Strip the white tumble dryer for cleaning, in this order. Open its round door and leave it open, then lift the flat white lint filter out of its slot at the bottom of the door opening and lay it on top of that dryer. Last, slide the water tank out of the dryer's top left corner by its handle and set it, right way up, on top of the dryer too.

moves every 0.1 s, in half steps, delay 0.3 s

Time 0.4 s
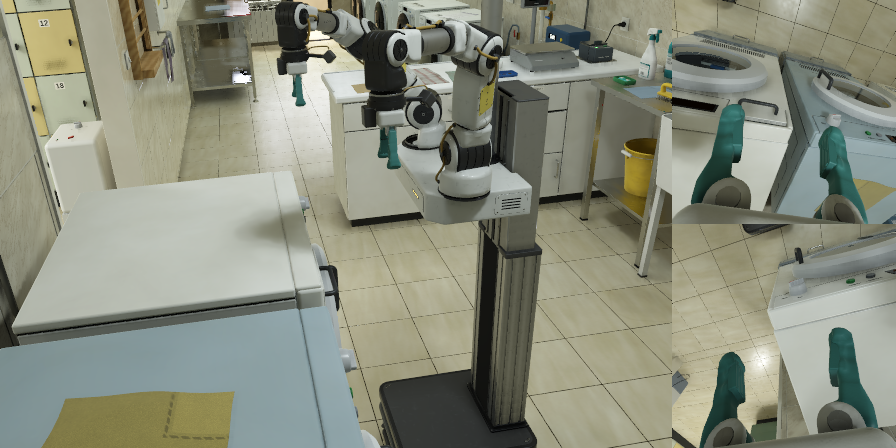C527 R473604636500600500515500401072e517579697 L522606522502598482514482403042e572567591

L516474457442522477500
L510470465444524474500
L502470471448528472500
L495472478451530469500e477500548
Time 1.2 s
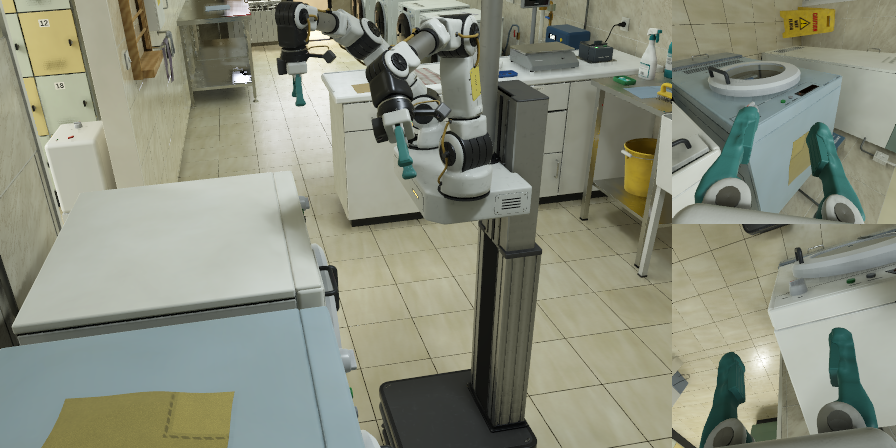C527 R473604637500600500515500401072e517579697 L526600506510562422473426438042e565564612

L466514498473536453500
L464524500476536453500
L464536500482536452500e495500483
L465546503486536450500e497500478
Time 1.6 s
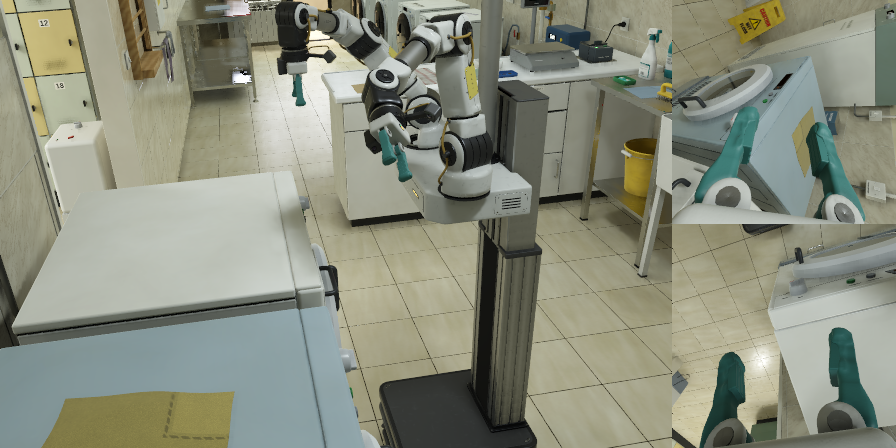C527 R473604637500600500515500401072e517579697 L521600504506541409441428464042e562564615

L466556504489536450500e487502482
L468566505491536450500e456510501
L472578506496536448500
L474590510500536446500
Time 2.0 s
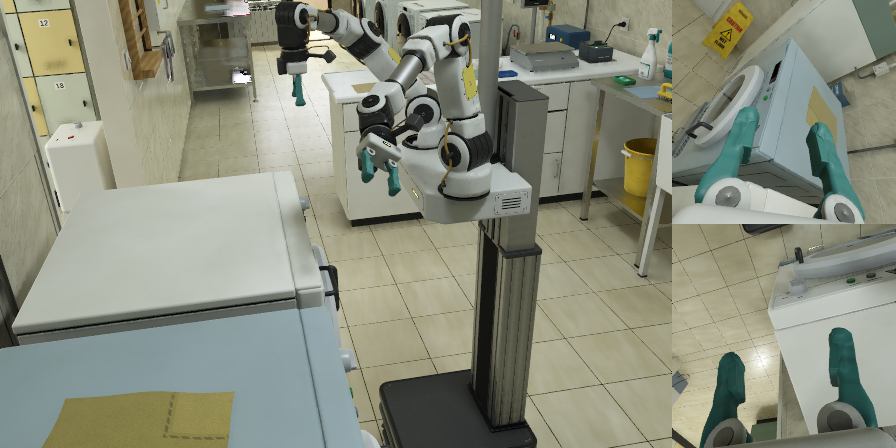C527 R473604637500600500515500401072e517579697 L513609504495531405415449487042e560565612

L480600512504536447500
L488608516508536448500e467514471
L496614517510536449500e484508456
L501618521511536450500e488508447
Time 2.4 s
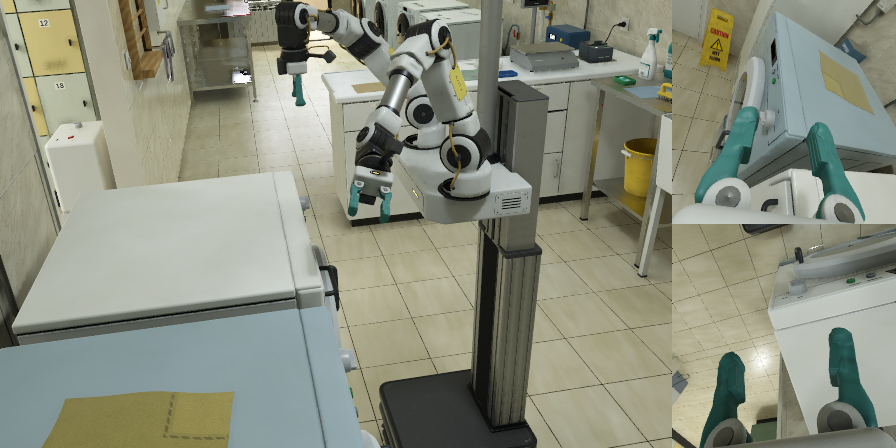C527 R473604637500600500515500401072e517579697 L508625505485534407402481509042e548568613

L504622527514538450500e488510444
L507626533517538452500e489514440
L510628542519540454500e493516435
L518630548521540458500e494520434
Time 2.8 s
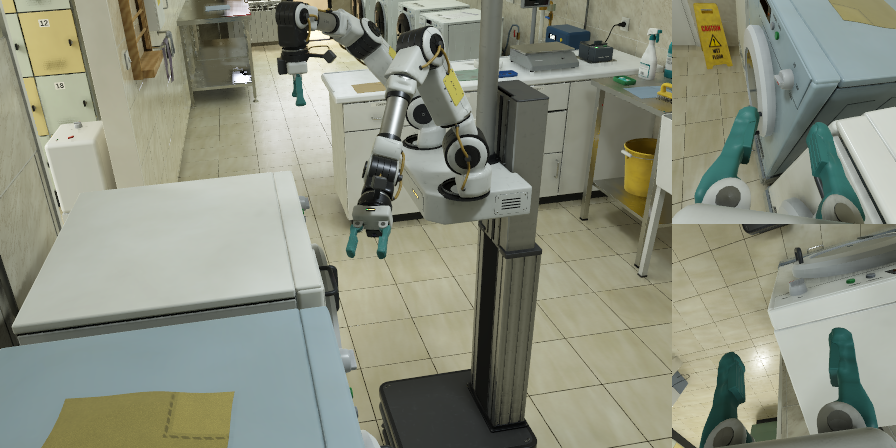C527 R473603636500600500515500401072e517579697 L507648508477547414406512532042e545570604

L522630556522544459500e495522432
L527632565526544462500e494528431
L527628575526546464500e494532431
L529626585529548467500
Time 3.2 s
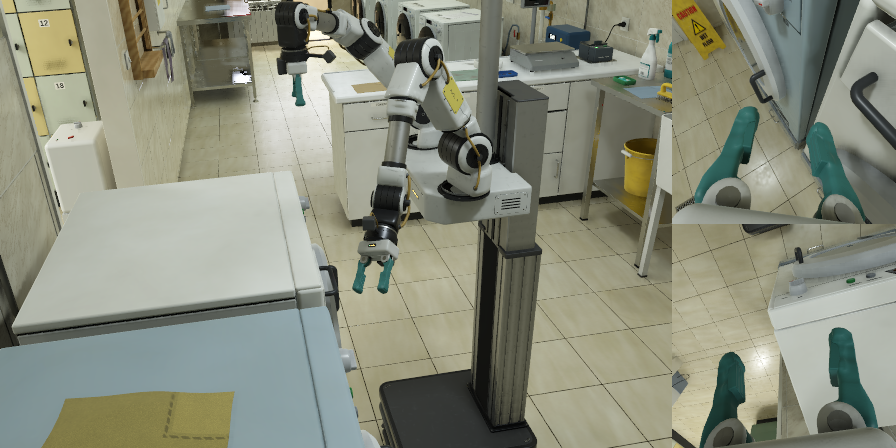C527 R473604637500600500515500401072e517579697 L510673516473564428424532557042e543574592

L528620594530550472500
L527616604532550477500e503548426
L523608616532552485500e507554424
L518598622533554491500
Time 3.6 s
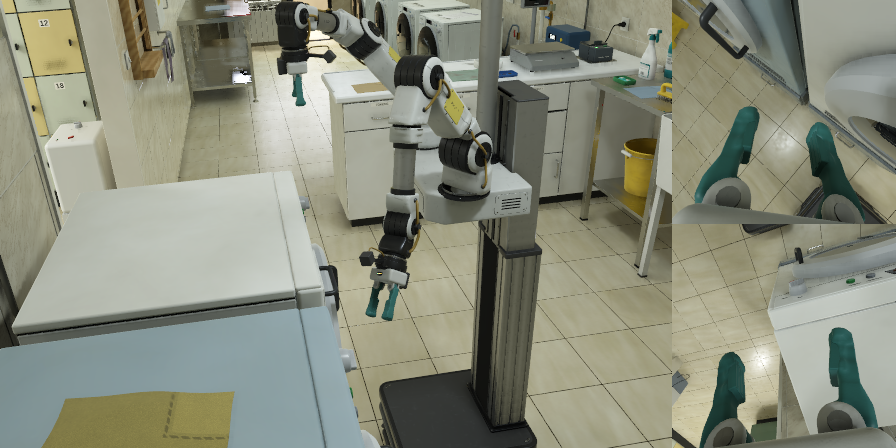C527 R473604636500600500515500401072e517579697 L514697531470581450453533582042e541581579

L514588634532556498500
L506574640532556505500
L495558644532554515500
L486544645531552522500e507574449
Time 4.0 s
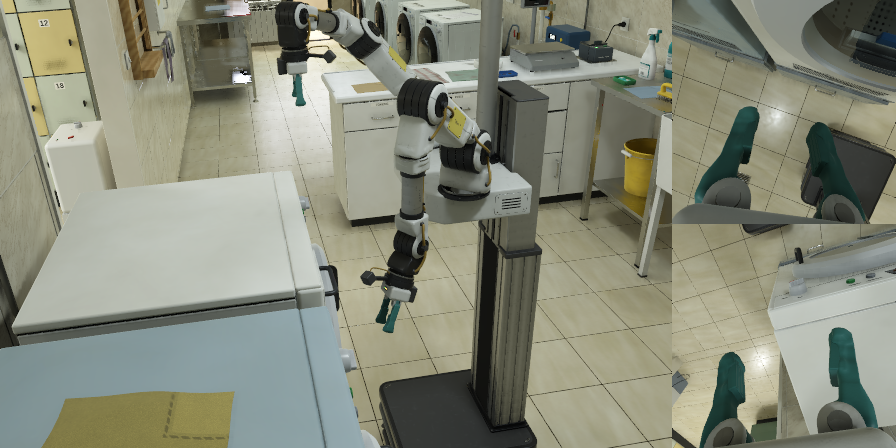C527 R473604636500600500515500401072e517579697 L518717553464591479486517598042e542592566

L478526646529548528500e505576458
L471510643525544536500e502576466
L463494639523540544500e502578468
L458480633521536550500
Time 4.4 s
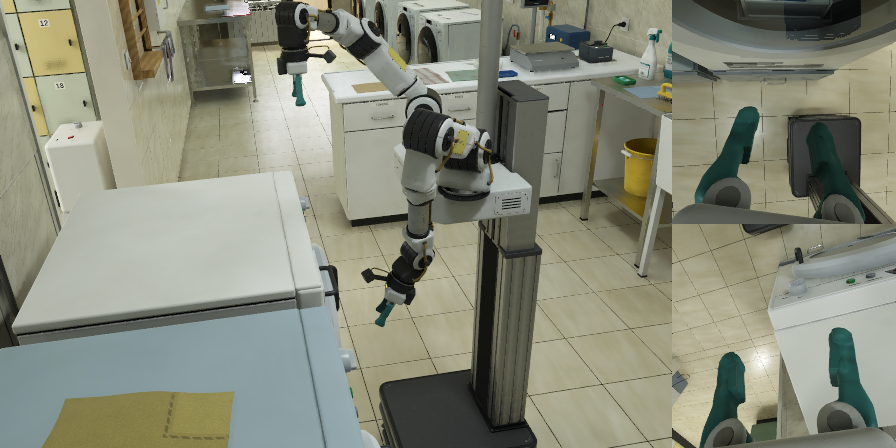C527 R473604636500600500515500401072e517579697 L515726580452587511519499598042e543605556

L454464622519530553500
L449452613515524558500
L460456586511516547500
L479474545
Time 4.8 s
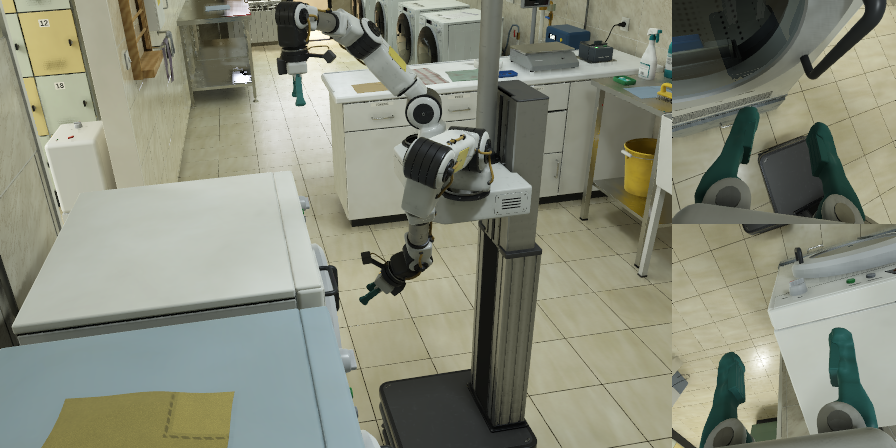C527 R473604637500600500515500401072e517579697 L507723605434566535542495590042e543619552

hold
hold
hold
hold
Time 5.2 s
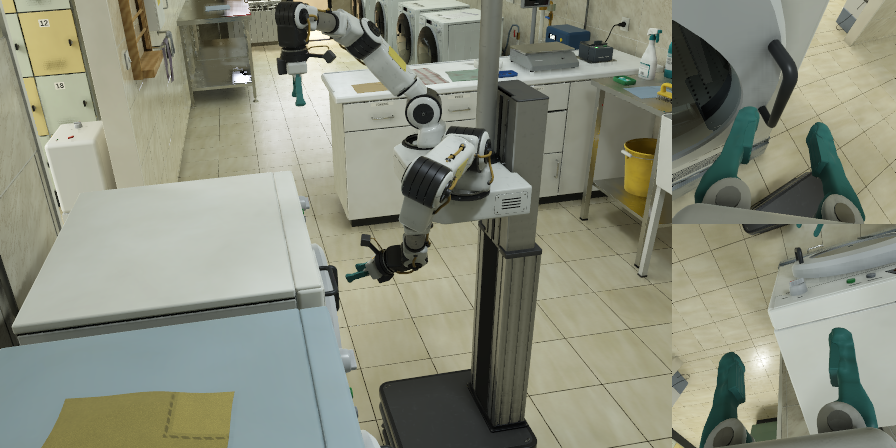C527 R473604637500600500515500401072e517579697 L501718616424550543549500587042e542626551

hold
L503500502
L505500504
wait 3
L472514519500492503500
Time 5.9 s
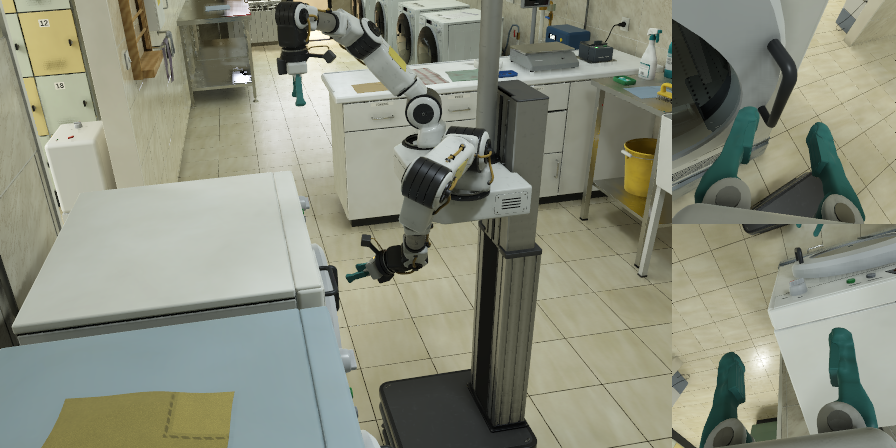C527 R473604637500600500515500401072e517579697 L502718616424550543549500587042e542626551

L447530534502484504500
L434540542
L440536534
L452528525500498500500
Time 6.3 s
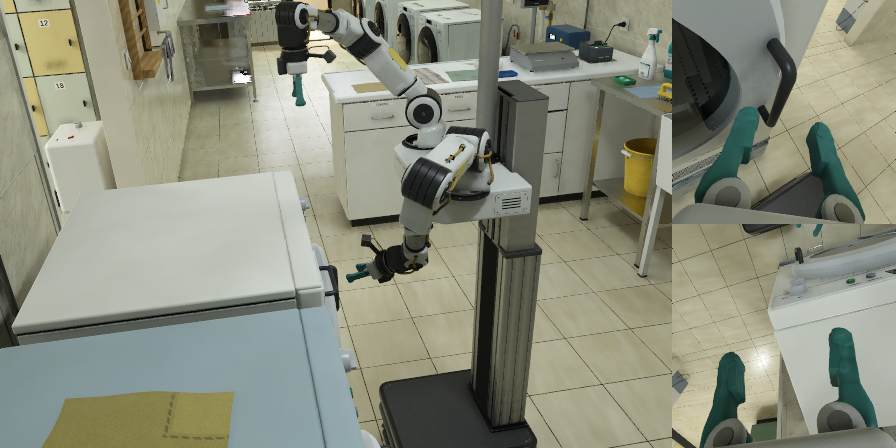C527 R473604637500600500515500401072e517579697 L499719617423549541547500588042e539632552

L465520518e475518518
L483510512
hold
hold
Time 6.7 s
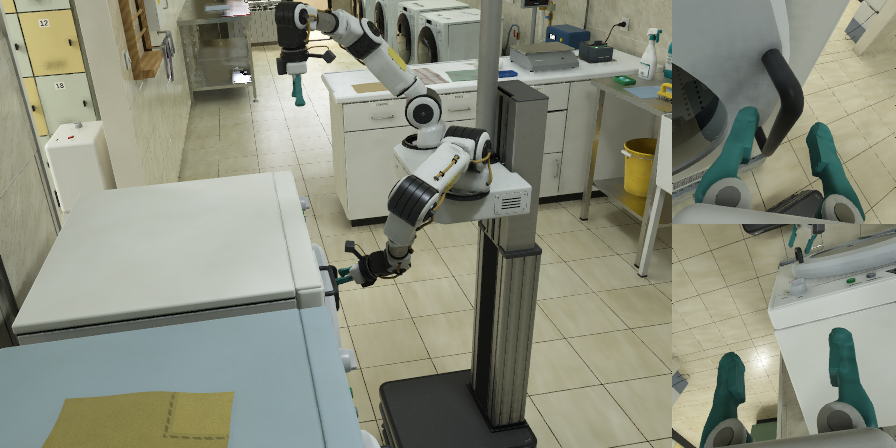C527 R473604637500600500515500401072e517579697 L488726623421548538543500590042e534640557

L502498501500500500460
L500498500500500500460
L500498500499500502460
hold
L503500502500500500464
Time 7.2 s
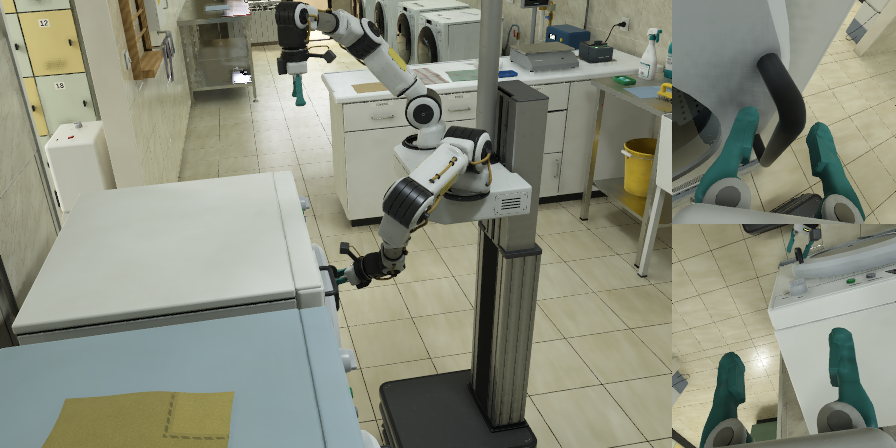C527 R473604637500600500515500401072e517579697 L486727624421548538543500590042e533640557

hold
L508498503
L526498503498504499500
L549500503498506496500
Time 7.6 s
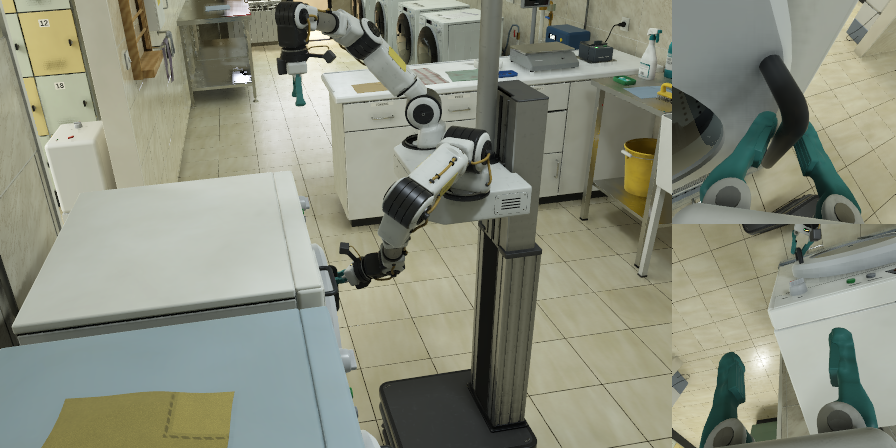C527 R473604637500600500515500401072e517579697 L486727624420548537542500591013e533640557

L580500500497510495500
L606500495496514492500
L611500486497514495500
R500500503 L617500481496516492500e527482483
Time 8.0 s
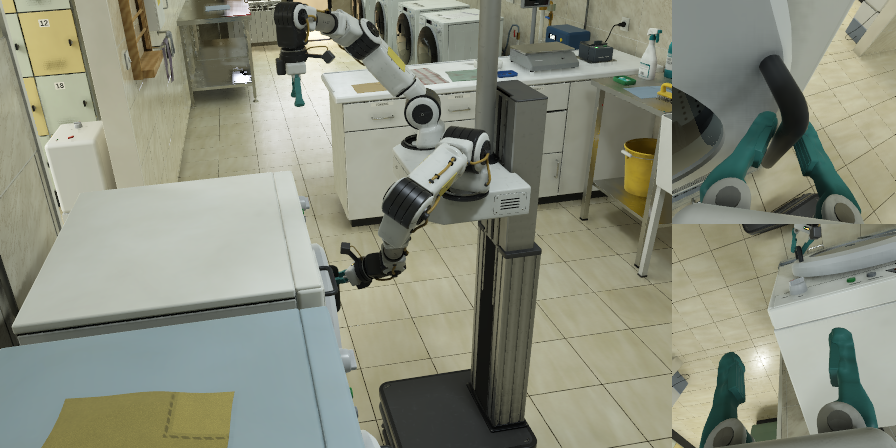C527 R472604637500600500515500401072e517579697 L490727624422549539545500590013e534639556

L622500472496518492500e527476483
L620502465495520491500
L622502456493520492500
L620502450492520494500
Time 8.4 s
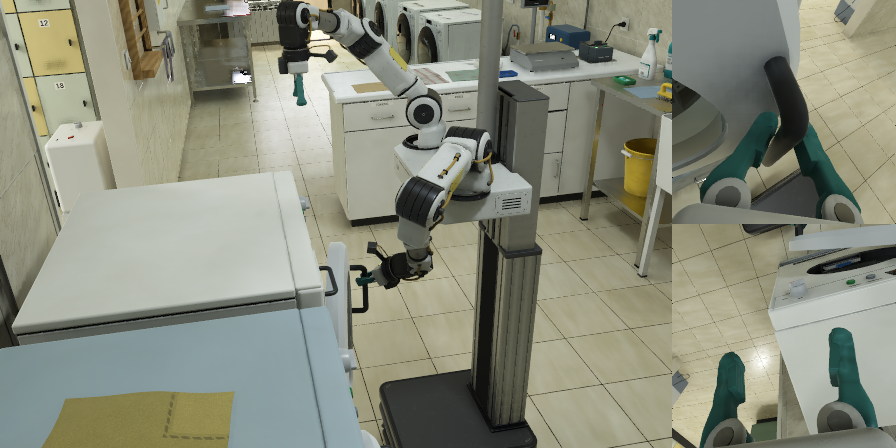C527 R473604637500600500515500401072e517579697 L512727621428553545553500585011e540636552

L616502441492520494500
L612502436493522492500
L606502431492522491500
L602502423491522493500
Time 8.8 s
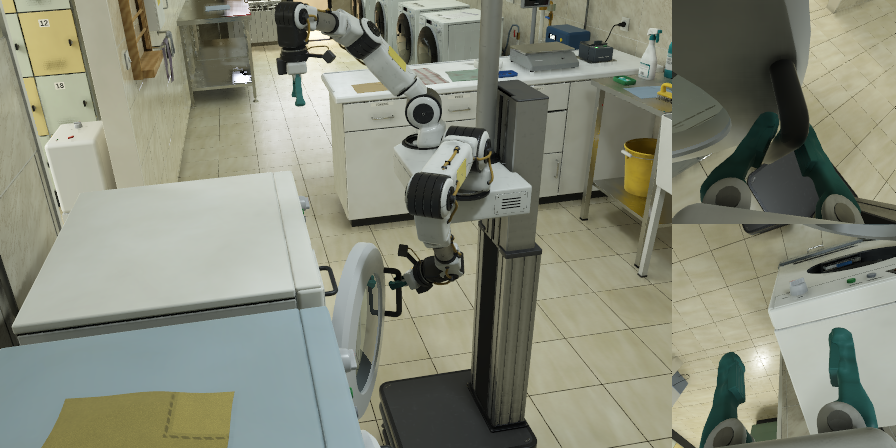C527 R473604637500600500515500401072e517579697 L534727613437557552564500577010e545632549

L596502418492522494500
R503498502 L593502413491522495500
L588504406491522495500
L583504402489522494500
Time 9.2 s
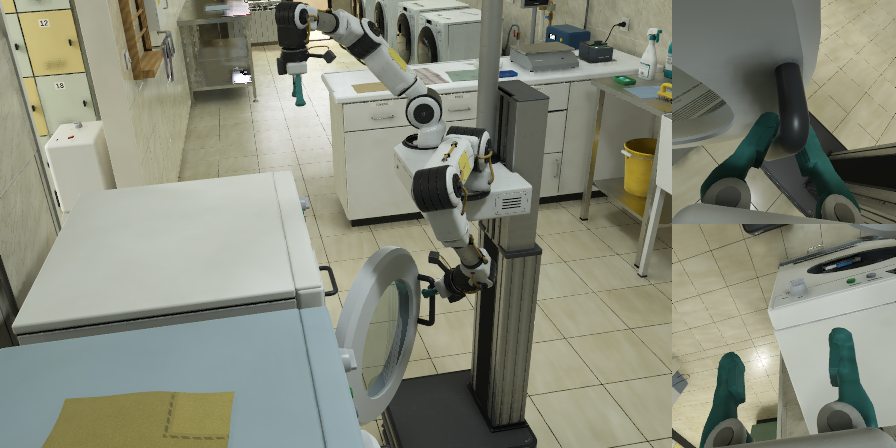C527 R473604637500600500515500401072e517579697 L554728600448562558574500567009e547628549

L578504396489524494500
L570504392489524494500
L566504389491524495500e519512492
L557504387490524497500e523516490
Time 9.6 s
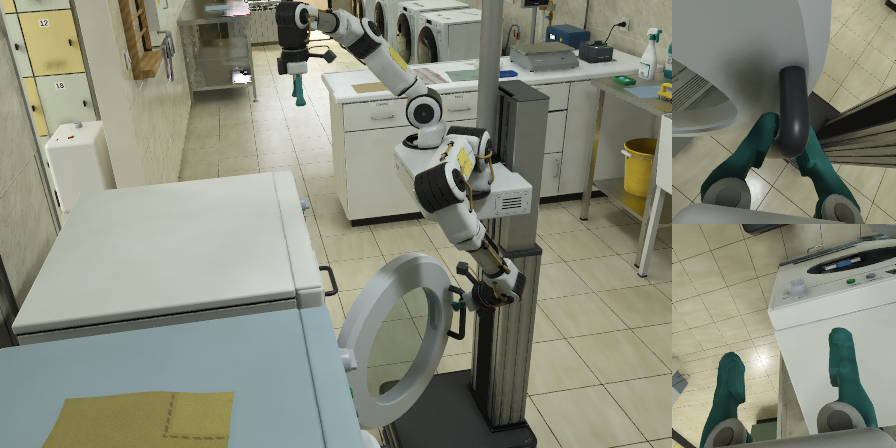C527 R473604637500600500515500401072e517579697 L571728582459566563584500555008e548629548

L551504385490526497500e523518493
L545504380490526497500e523524493
L538504379490526497500e525526494
L530504378490526497500e531532494
